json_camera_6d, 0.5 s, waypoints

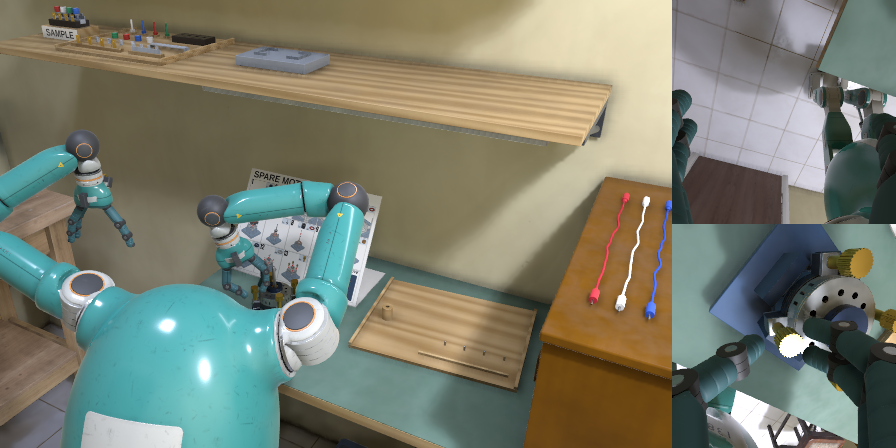R -202 156 1511, 30 79 53, 90 -41 11, 28, tips 0 -23 145, 12 22 147, -12 21 146. L -563 34 1497, 0 89 46, 98 10 -20, 126, tips 0 75 145, 12 -74 147, -12 -74 147. Camera 1815, 0 -89 -46
{"right": {"position": [-0.202, 0.156, 1.511], "rotation": [-0.309, -0.450, 0.838, 0.903, -0.415, 0.110], "gripper": 0.028, "thumb": [0.000, -0.023, 0.145], "index": [0.012, 0.022, 0.147], "middle": [-0.012, 0.021, 0.146]}, "left": {"position": [-0.563, 0.034, 1.497], "rotation": [0.222, -0.451, 0.865, 0.975, 0.101, -0.198], "gripper": 0.126, "thumb": [0.000, 0.075, 0.145], "index": [0.012, -0.074, 0.147], "middle": [-0.012, -0.074, 0.147]}}

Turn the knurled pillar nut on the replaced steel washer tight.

{"right": {"position": [-0.201, 0.156, 1.509], "rotation": [-0.955, 0.213, 0.208, 0.051, -0.572, 0.819], "gripper": 0.012, "thumb": [0.000, -0.015, 0.145], "index": [0.012, 0.013, 0.147], "middle": [-0.012, 0.014, 0.146]}, "left": {"position": [-0.563, 0.034, 1.497], "rotation": [0.222, -0.451, 0.864, 0.975, 0.101, -0.198], "gripper": 0.126, "thumb": [0.000, 0.075, 0.145], "index": [0.012, -0.074, 0.147], "middle": [-0.012, -0.074, 0.147]}}
